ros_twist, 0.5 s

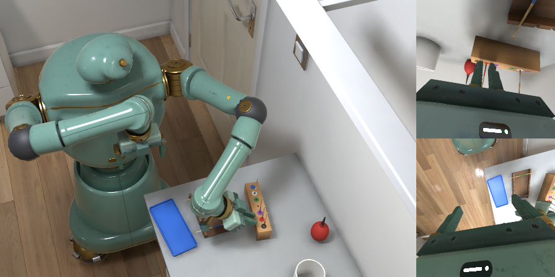R 410 42 287, 0 0 -100, 0 100 0, 110. L 587 326 82, 10 70 -70, -99 15 0, 13. Camera 1357 -126 1649, -56 22 -80, 33 94 3

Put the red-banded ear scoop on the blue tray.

right_twist: {linear: {x: 0.000, y: 0.000, z: 0.000}, angular: {x: 0.00, y: 0.00, z: 0.00}}
right_gripper: {position: 0.110}
left_twist: {linear: {x: 0.002, y: 0.042, z: -0.003}, angular: {x: 0.02, y: 0.00, z: 0.01}}
left_gripper: {position: 0.013}
